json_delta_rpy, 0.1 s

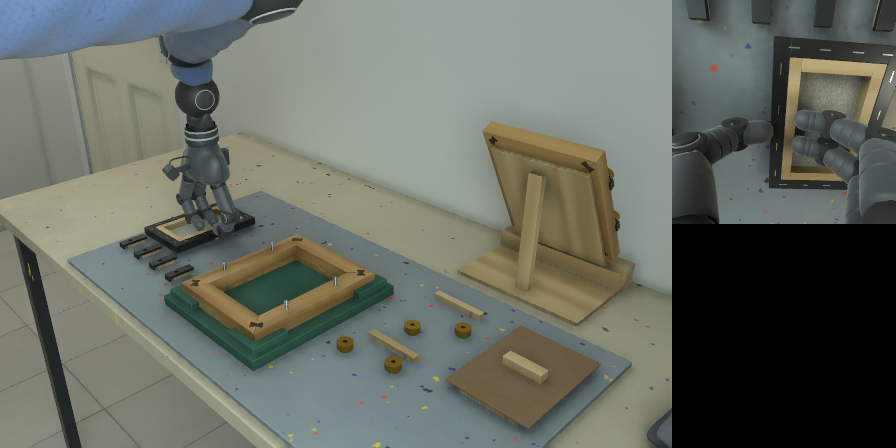R 771 101 29, 1 0 -100, 1 100 0, 20, tips 0 -23 159, 15 19 160, -15 19 160. Base. Camera 154 -921 614, 61 66 -44, 73 -68 -1

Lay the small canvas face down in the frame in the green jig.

{"arm": {"position": {"x": -0.1, "y": 0.0, "z": 5.0}, "grip": 0.03, "thumb": {"thumb_x": 0.0, "thumb_y": 1.6, "thumb_z": -1.2}}}
